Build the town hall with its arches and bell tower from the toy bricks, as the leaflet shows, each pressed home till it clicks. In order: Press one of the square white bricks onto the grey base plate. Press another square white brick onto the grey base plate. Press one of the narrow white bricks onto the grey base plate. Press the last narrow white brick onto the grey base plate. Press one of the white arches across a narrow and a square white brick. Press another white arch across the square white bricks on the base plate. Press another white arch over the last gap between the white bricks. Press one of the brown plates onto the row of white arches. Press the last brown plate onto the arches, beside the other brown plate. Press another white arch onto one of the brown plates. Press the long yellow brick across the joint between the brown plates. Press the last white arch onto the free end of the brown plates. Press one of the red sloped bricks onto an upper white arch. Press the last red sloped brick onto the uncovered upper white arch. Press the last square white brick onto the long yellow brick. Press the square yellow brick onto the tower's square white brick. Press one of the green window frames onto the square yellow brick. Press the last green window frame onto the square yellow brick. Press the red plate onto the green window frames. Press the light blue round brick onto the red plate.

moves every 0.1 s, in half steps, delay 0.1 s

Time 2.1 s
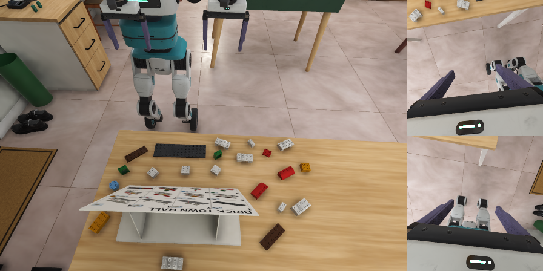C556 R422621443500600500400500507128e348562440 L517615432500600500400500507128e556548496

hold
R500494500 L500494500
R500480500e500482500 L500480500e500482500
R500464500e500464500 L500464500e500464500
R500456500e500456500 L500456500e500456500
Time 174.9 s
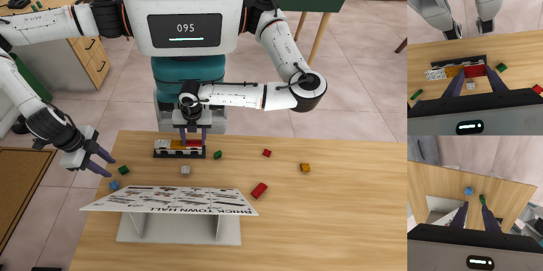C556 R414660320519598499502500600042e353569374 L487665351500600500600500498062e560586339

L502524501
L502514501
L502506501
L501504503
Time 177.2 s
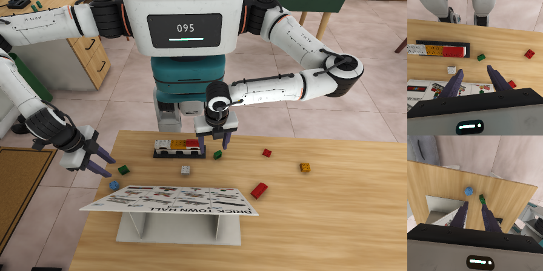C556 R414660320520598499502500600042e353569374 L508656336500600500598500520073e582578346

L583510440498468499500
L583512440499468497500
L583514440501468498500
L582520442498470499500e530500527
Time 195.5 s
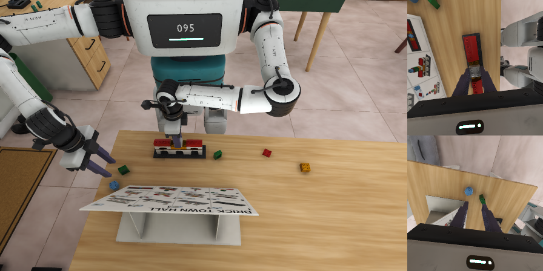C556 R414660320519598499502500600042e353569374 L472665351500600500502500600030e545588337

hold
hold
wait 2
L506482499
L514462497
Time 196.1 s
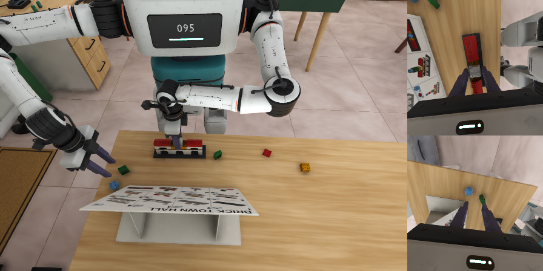C556 R414660320519598499502500600042e353569374 L472665351500600500502500600041e545588337

L535456495500492500500
L556458492500482500500
L578466488501476498500
L590476484501472498500
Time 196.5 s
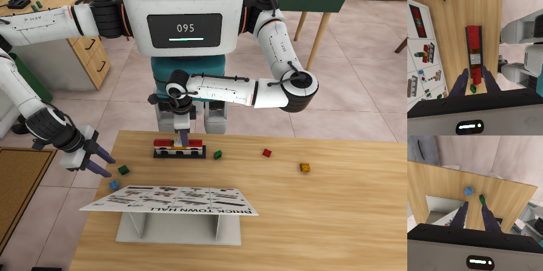C556 R414660320520598499502500600042e353569374 L481656350500600500493500600041e553584337

L597488485500470500500
L599494485500468500500e601484536
L599500485501466498500
L598504484501466498500
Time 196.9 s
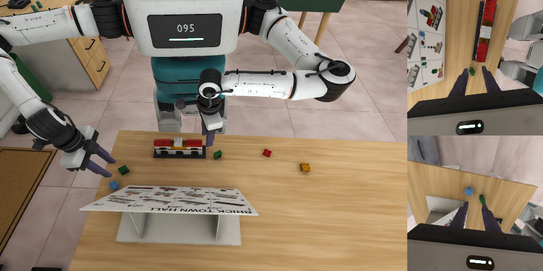C556 R414660320520598499502500600042e353569374 L503653346499600500470500595041e576581343

L598508484501466498500
L599510485501464498500
L598512487501464498500
L597512485499464497500
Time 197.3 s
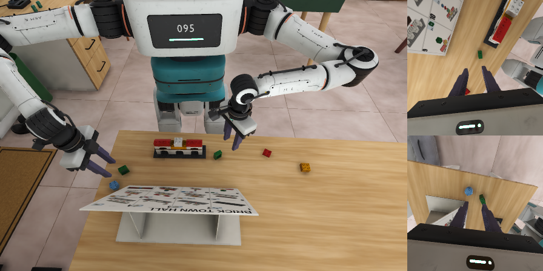C556 R414660320520598499502500600042e353569374 L525655343499600500445499583041e596580357

L598512484498464499500
L598514484500462500500
L598516484501462498500e541490568
L596516483499464497500
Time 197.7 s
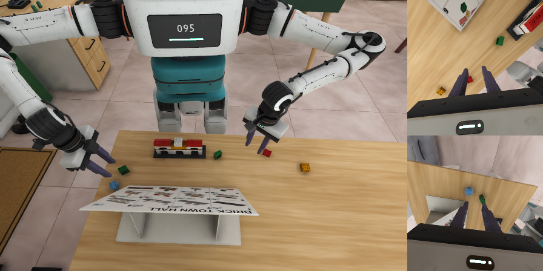C556 R414660320520598499502500600042e353569374 L547658339499600500423499564041e610580375

L598514484498466499500
L598516484500466500500
L597518485501466498500
L597518485499466497500
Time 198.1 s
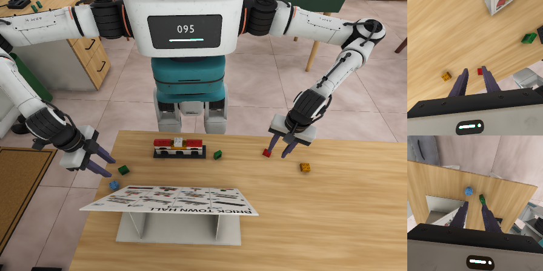C556 R414660320519598499502500600042e353570374 L568661335499600500409499542041e617579389

L597518485498468499500
L595520484500470500500
L588522484500474500500
L575524488498478499500e502496508
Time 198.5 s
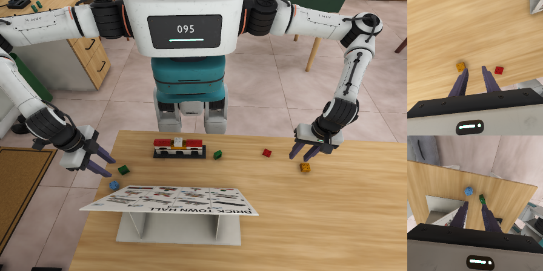C556 R414660320519598499502500600042e353570374 L590666332499600500402499518041e619579398

L559524491499486497500
L542520492499492497500
L519514496
hold
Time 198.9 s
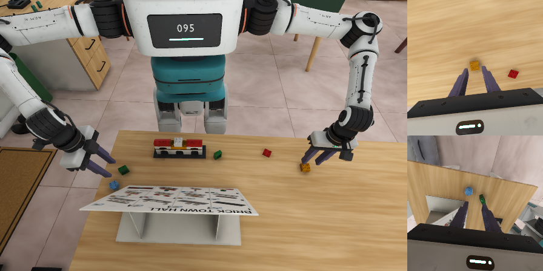C556 R414660320519598499502500600042e353569374 L601671330500600500400500509041e619578399

hold
hold
hold
L500516500500500500507
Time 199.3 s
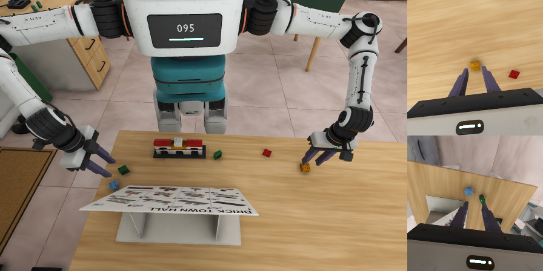C556 R414660320519598499502500600042e353569374 L601671330500600500400500509041e619578399

L500534500
L497544501
L500544500
L500534500
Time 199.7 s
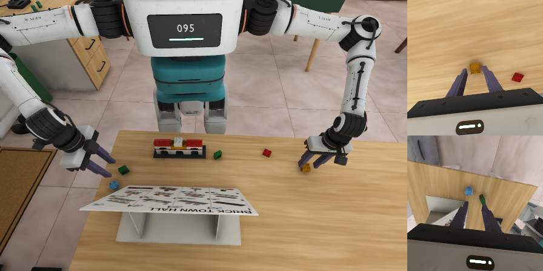C556 R414660320519598499502500600042e353569374 L601678330500600500400500509048e619580397

L500524500
L500512500
hold
hold
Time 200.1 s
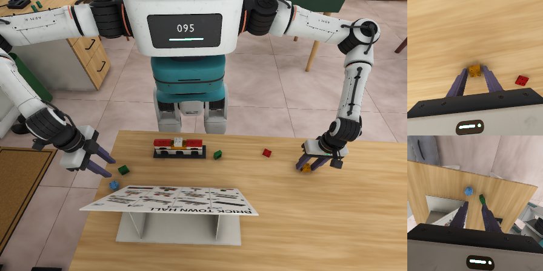C556 R414660320519598499502500600042e353569374 L601683330500600500400500509048e618582395

hold
L500500500500500500460
L500500500500500500460
L500500500500500500460
hold
L500500500500500500460
L500500500500500500490
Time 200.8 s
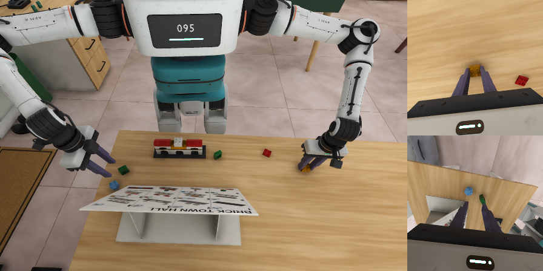C556 R414660320519598499502500600042e353569374 L601683330500600500400500509030e618582395

L500500500500500500490
L500500500500500500490
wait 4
L489486502
L473472504
L454466508500508500500
L435466511500518500500
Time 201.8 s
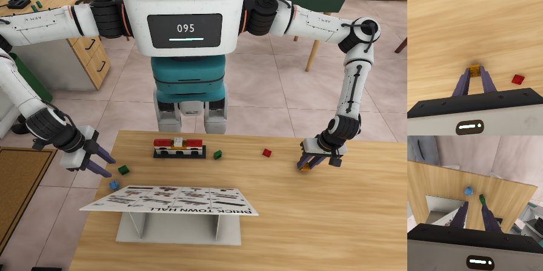C556 R414660320519598499502500600042e353569374 L598680331500600500400500509030e618581396

L420466511500524500500
L410466512502528501500
L406470514502530501500e495492472
L405472516501532503500
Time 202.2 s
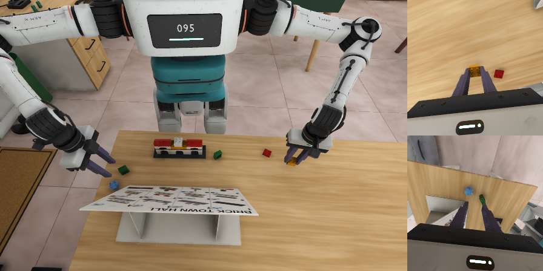C556 R414660320519598499502500600042e353569374 L581672333501600500403501526030e618580394

L405472516502532501500
L405474516502534501500
L405476516502536501500
L405476516500536500500
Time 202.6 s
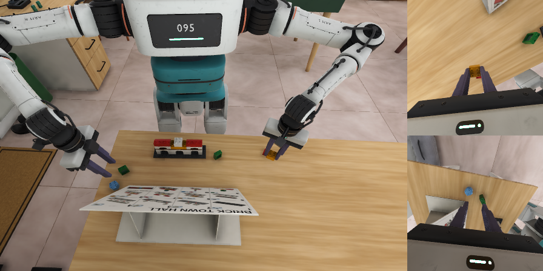C556 R414660320519598499502500600042e353569373 L560666337501600500413500549030e615580385

L403478515500536500500
L403478515501536503500e456500429
L403478515501536503500e448494427
L405478516500536500500
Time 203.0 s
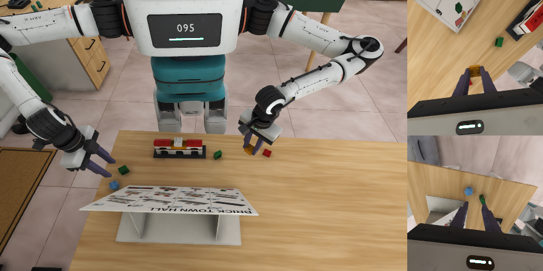C556 R414660320519598499502500600042e353569373 L539661340500600500430500572030e607581370

L405480516500538500500
L403480515502536501500
L403480515502534501500
L403482515499536502500
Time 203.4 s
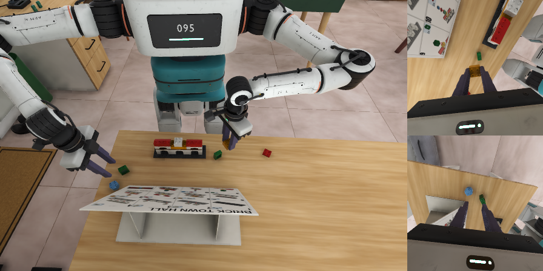C556 R414660320519598499502500600042e353569373 L518656344501600500453500588030e591581353

L402484516499536502500
L402486516502532501500e405494455
L403490515502530501500e399492464
L403494515499530502500
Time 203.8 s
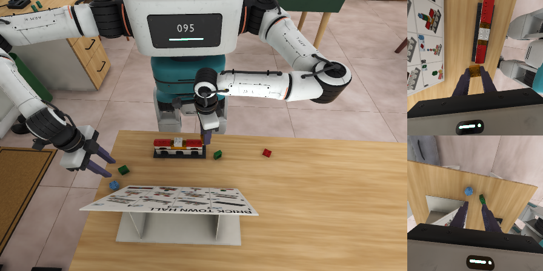C556 R414660320519598499502500600042e353569373 L496652347501600500478500598030e570581341

L411502515499528502500
L422510512499522502500
L444520508501514503500
L466526504501508503500
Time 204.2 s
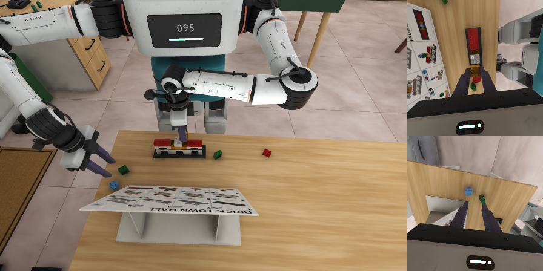C556 R414660320519598499502500600042e353569373 L476653350501600500499500600030e549581337

L486524503
L497518501
L500510500
L500506500
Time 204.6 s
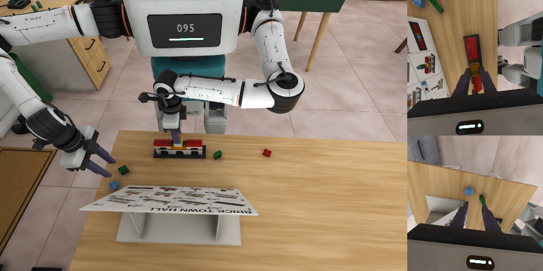C556 R414660320519598499502500600042e353569374 L472658351500600500502500600030e545584337

hold
hold
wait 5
L501504498
L503506499
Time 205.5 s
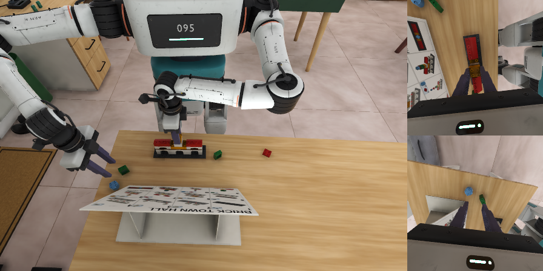C556 R414660320519598499502500600042e353569374 L472658351500600500502500600030e545585337

L503506499
L500506500
L500508500
L500512500
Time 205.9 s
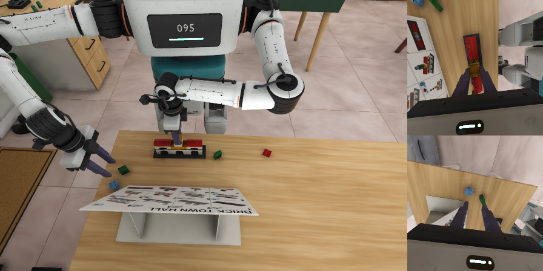C556 R414660320519598499502500600042e353569374 L472659351500600500502500600030e546585337

L500518500
L500524500
hold
hold
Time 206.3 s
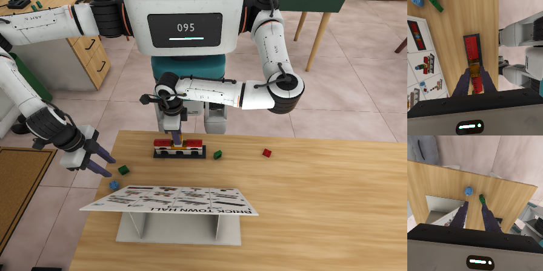C556 R414660320519598499502501600042e353569373 L472659351500600500502500600030e546585337

L500518500
L500512500
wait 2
L500504500
L500496500
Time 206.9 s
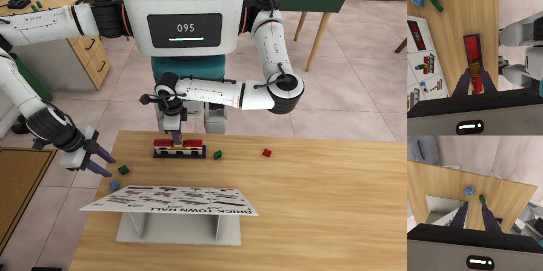C556 R414660320519598499502500600042e353569374 L472659351500600500502500600030e546585337

L500492500
L498492499
L498498499
L500502500
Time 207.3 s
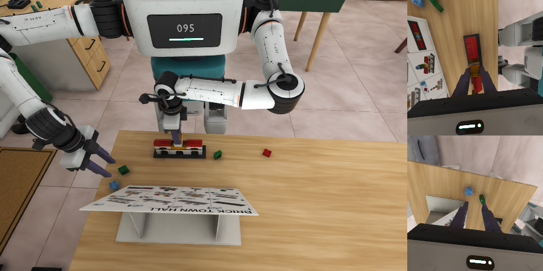C556 R414660320519598499502500600042e353569374 L472658351500600500502500600030e545585337

L499504502
hold
L500500500
hold
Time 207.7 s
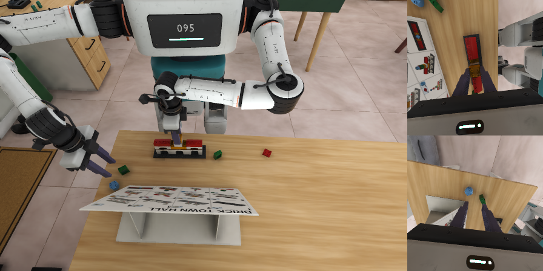C556 R414660320519598499502500600042e353569374 L472658351500600500502500600030e545585337

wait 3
L500502500
L500504500
L500506500
L500506500
L500508500
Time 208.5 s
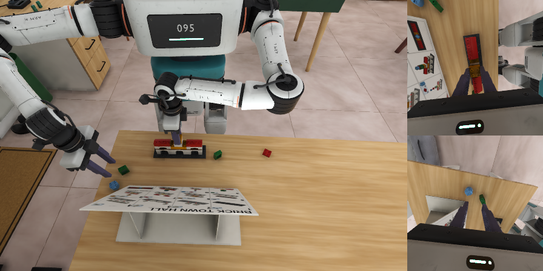C556 R414660320519598499502500600042e353569374 L472659351500600500502500600030e545585337

L500510500
L500516500
L500520500
hold
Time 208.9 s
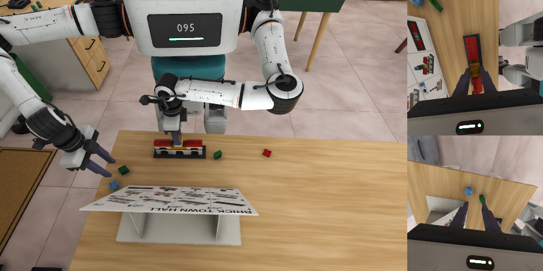C556 R414660320519598499502500600042e353569374 L472660351500600500502500600030e545586337

hold
L502508501
L502504501
L500502500
hold
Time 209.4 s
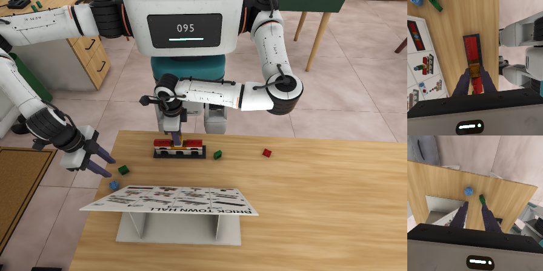C556 R414660320519598499502500600042e353569374 L472660351500600500502500600030e545586337

hold
hold
L502502501500500500511
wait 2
L500502500
hold
